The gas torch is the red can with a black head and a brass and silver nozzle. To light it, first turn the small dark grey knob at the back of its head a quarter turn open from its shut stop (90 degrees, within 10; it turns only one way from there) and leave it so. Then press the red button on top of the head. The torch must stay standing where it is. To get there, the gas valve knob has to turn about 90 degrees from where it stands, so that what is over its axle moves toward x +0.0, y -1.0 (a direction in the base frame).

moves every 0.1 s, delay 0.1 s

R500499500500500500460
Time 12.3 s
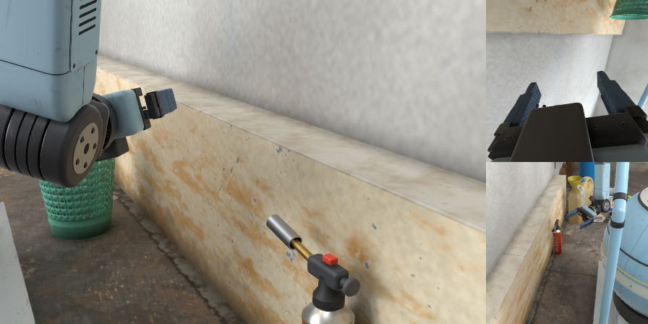C516 R465536436516507598404524514094e468423356

R504501497498500498460
R509503493495500494460
R517506488491500491460
R523508484488500488466
R527508481486500487500e504484500
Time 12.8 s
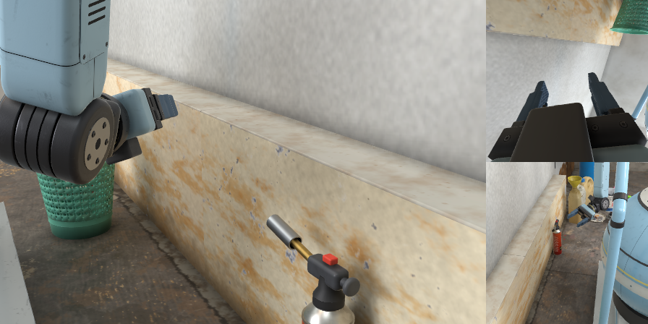C516 R471538431517516597408537510058e469419355

R528508479486501488500e504483500
R529507478485502488500e503483499
R530507477484503489500e502482498
R531507477484504490500e502482498
R531507476483504491500e502483499
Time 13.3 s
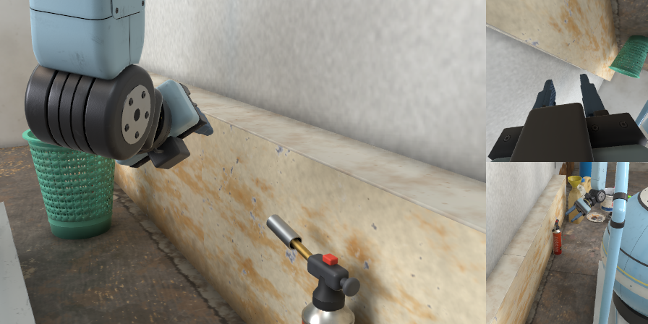C516 R487543419527537589418557500042e471410354

R530507476483504492500e503483500
R530506476483505493500e503484502
R530508476482505494500
R529508477481505494500
R528509478481505496500
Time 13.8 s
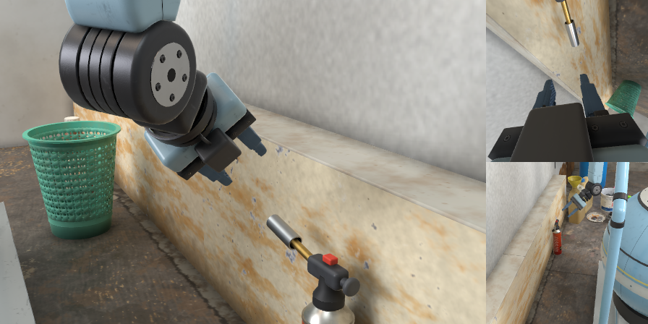C516 R503548406539559570426566487042e472402355

R527509479482505497500
R526510480481505498500e509491520
R523512480481505498500e511493527
R522513482481505499500
R521514483481505500500
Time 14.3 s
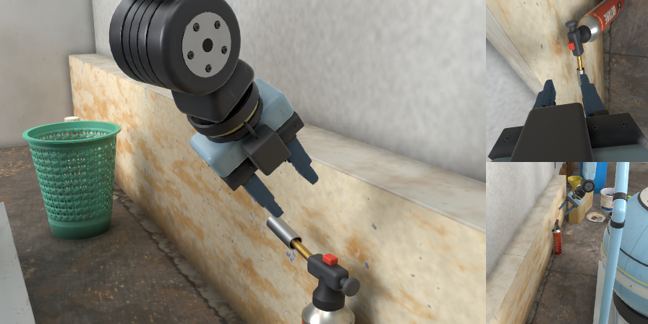C516 R517554395547577544426561471042e477399366

R520514486480504501500
R518516486480504502500
R514516489482503502500
R511515491484502502500
R508511494487502502500
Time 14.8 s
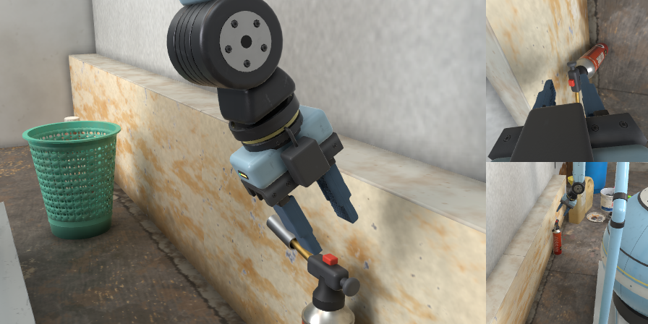C516 R525563389546588514423547457042e483402392

R506507496491502502500
R503504498495501501500
hold
hold
hold
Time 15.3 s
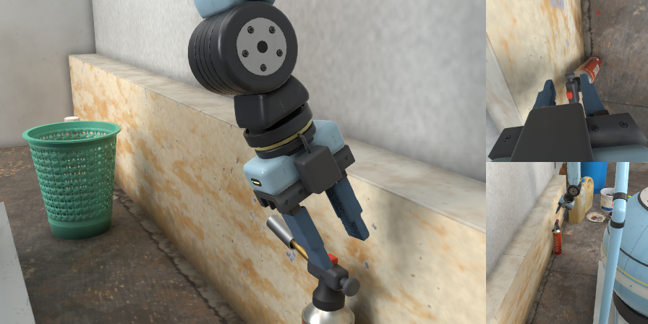C516 R527565388545589506421542455042e483404401

hold
hold
R500498501
hold
hold
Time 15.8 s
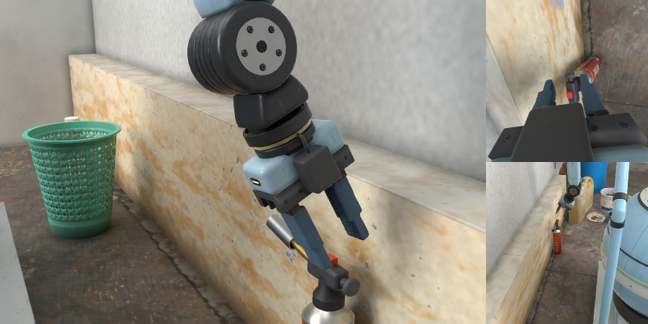C516 R527565388545589506421542455042e483404402

R500500500
R503508501
R506517502499500500500
R508522502
R510523503500500500492
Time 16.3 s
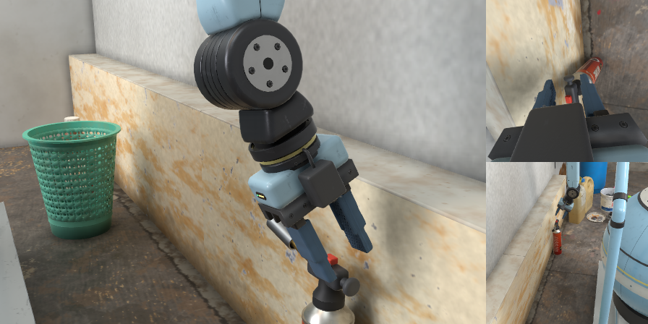C516 R529572389544589506421542454042e482411402

R509520502
R507515502e496519496
R505509501e497513497
R504505500e498508498
Re499504499
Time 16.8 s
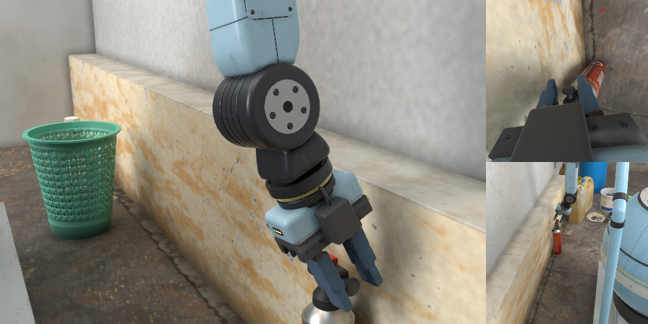C516 R533580389544589506421542455034e481420400

hold
hold
R500499500499500500466
hold
hold
